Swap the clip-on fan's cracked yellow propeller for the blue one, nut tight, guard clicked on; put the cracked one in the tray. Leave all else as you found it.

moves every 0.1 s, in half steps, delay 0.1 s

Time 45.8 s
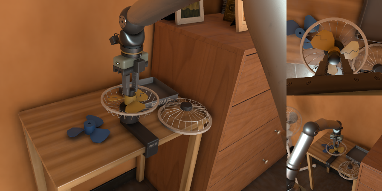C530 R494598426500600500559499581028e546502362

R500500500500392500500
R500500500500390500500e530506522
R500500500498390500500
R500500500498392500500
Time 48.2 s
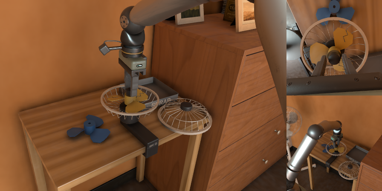C530 R494598426500600500466500594039e554503368

R500500500500610500500
R500500500500608500500
R500500500500608500500
R500500500500608500500
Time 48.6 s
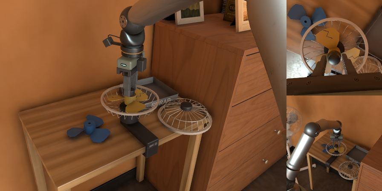C530 R494598426500600500547500588039e549502363

R500500500500608500500
R500500500500608500500
R500500500500610500500
R500500500500610500500e485500489
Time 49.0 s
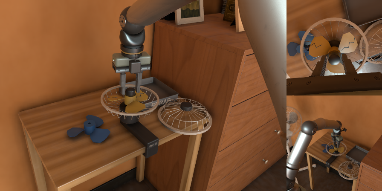C530 R494598426500600500597500524039e544501360

R502500500500608500500
R502500500498608500500
R500500498500608500500
R500500500500608500500
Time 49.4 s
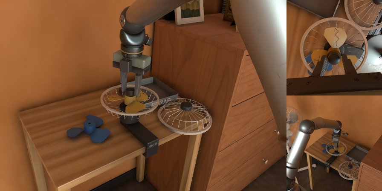C530 R494597426500600500583500444039e540501357

R500500500500608500500
R500500502500602500500
R498500500500562500500
R500500500500520500500
